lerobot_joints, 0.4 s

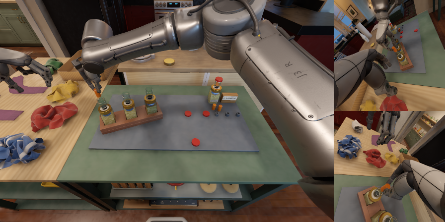R joints 111 11 -91 81 88 -42 43, 599 297 253, -2 -1 -100, 54 84 -2, 5, tips 16 35 134, 17 65 136, 7 47 72, -11 45 64. L joints 38 96 -22 102 124 -73 -38, 545 480 305, 0 0 -100, -54 84 0, 67, tips 12 -9 134, 25 -93 136, 7 -93 135, -11 -43 71. Torso joints 680. Base. Head 0 46. Camera 136 4 600, 69 0 -72, 0 -100 0
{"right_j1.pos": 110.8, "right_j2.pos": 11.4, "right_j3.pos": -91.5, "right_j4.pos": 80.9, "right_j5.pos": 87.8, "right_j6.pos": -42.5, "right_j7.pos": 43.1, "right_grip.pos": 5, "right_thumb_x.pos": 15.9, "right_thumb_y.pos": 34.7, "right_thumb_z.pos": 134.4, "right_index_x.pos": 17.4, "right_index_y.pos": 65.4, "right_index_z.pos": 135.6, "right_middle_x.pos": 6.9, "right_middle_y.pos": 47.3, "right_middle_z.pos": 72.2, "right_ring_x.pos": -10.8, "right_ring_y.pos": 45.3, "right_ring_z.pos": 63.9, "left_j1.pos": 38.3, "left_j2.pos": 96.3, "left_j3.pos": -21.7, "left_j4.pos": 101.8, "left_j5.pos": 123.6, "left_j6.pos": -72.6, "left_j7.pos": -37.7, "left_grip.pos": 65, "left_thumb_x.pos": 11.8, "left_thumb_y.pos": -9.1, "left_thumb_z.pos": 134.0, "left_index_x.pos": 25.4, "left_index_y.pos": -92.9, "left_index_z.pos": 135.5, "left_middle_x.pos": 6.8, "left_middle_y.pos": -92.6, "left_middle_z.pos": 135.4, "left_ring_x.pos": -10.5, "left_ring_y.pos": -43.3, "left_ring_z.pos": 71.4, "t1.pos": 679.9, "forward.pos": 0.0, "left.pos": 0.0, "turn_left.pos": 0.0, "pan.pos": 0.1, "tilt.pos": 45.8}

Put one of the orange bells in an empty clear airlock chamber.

{"right_j1.pos": 109.5, "right_j2.pos": 11.2, "right_j3.pos": -92.5, "right_j4.pos": 81.5, "right_j5.pos": 85.6, "right_j6.pos": -41.5, "right_j7.pos": 44.5, "right_grip.pos": 0, "right_thumb_x.pos": 17.9, "right_thumb_y.pos": 38.2, "right_thumb_z.pos": 133.4, "right_index_x.pos": 17.3, "right_index_y.pos": 62.0, "right_index_z.pos": 134.6, "right_middle_x.pos": 6.9, "right_middle_y.pos": 47.2, "right_middle_z.pos": 72.0, "right_ring_x.pos": -10.8, "right_ring_y.pos": 45.4, "right_ring_z.pos": 63.9, "left_j1.pos": 38.2, "left_j2.pos": 96.3, "left_j3.pos": -21.7, "left_j4.pos": 101.8, "left_j5.pos": 123.7, "left_j6.pos": -72.6, "left_j7.pos": -37.7, "left_grip.pos": 65, "left_thumb_x.pos": 11.7, "left_thumb_y.pos": -9.4, "left_thumb_z.pos": 134.1, "left_index_x.pos": 25.4, "left_index_y.pos": -93.6, "left_index_z.pos": 135.5, "left_middle_x.pos": 6.1, "left_middle_y.pos": -93.2, "left_middle_z.pos": 135.4, "left_ring_x.pos": -10.6, "left_ring_y.pos": -43.9, "left_ring_z.pos": 71.4, "t1.pos": 679.9, "forward.pos": -0.1, "left.pos": 0.0, "turn_left.pos": 0.0, "pan.pos": 0.1, "tilt.pos": 45.8}
